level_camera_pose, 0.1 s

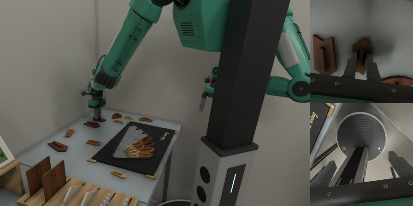R 321 382 996, -13 99 -8, 86 16 48, 110. L -326 538 1155, 1 100 -1, 41 0 91, 19. Base. Camera 561, 2 34 94, 100 -7 0
R580595499487599492586516548110 L419634539501600499541500591019 B500500500

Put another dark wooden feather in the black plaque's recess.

L419635539501600499541500591000
